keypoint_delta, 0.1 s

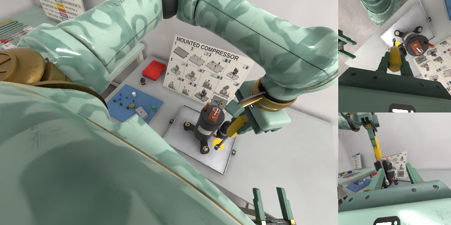R 289 449 -2, -3 -25 97, 100 -1 3, 60. L 197 338 163, 0 100 0, -15 0 99, 28. Base. Head 44 59. Camera 664, 0 86 51, 100 0 0

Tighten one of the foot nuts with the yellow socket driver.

R500500500 L489497508501500472499500529 B500500500 E499500
